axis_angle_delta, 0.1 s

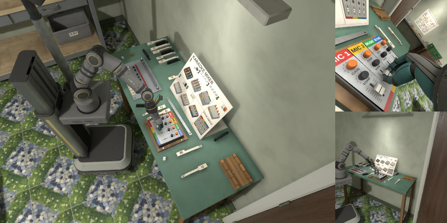R 488 -179 59, 0 0 -100, 41 -91 0, 12, tips 13 27 104, 19 52 106, 4 50 106. Base. Camera 497 -791 1247, 3 51 -86, 100 -5 1

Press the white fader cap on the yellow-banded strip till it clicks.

position: -0.2 0.9 2.3; rotation: -0.01 0.00 1.00 2.0; gripper: 1.4; thumb: 0.0 -0.2 0.0; index: 0.0 0.2 0.0; middle: -0.1 0.1 0.0
